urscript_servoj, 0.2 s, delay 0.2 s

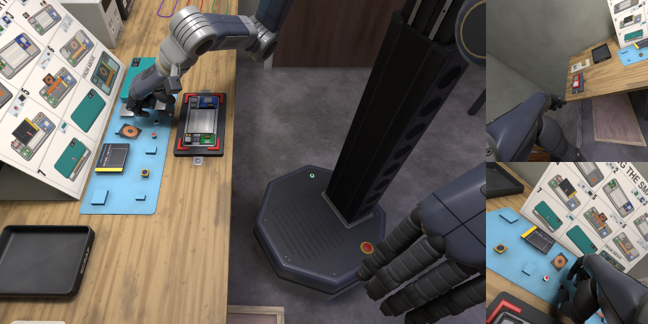R joints 30 22 -54 106 -11 -97 50, 484 -177 878, 0 0 -100, 88 -48 0, 9, tips 18 30 107, 18 64 108, 6 43 74, -10 40 66, -22 39 60. L joints -95 -66 145 125 79 -114 19, 334 359 1116, 0 0 -100, -100 0 0, 96, tips 15 12 123, 21 -106 124, 4 -106 125, -13 -107 122, -28 -104 102. Torso joints 588. Base. Camera 536 389 1420, -26 -53 -81, -89 45 -1
servoj([0.5194, 0.3905, -0.9339, 1.8528, -0.2000, -1.6874, 0.8737]) # right
rq_move(231) # right
set_thumb([0.018, 0.030, 0.107]) # right
set_index([0.018, 0.064, 0.108]) # right
set_middle([0.006, 0.043, 0.074]) # right
set_ring([-0.010, 0.040, 0.066]) # right
set_little([-0.022, 0.039, 0.060]) # right
servoj([-1.6550, -1.1592, 2.5234, 2.1745, 1.3860, -1.9825, 0.3248]) # left
rq_move(0) # left
set_thumb([0.015, 0.012, 0.123]) # left
set_index([0.021, -0.106, 0.124]) # left
set_middle([0.004, -0.106, 0.125]) # left
set_ring([-0.013, -0.107, 0.122]) # left
set_little([-0.028, -0.104, 0.102]) # left
set_torso([0.588])
set_base([0.000, 0.000, 0.0000])

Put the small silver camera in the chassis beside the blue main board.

servoj([0.4900, 0.3627, -0.9327, 1.8027, -0.2669, -1.6783, 0.9854]) # right
rq_move(229) # right
set_middle([0.006, 0.043, 0.073]) # right
set_little([-0.021, 0.039, 0.060]) # right
set_base([0.000, 0.000, -0.0002])
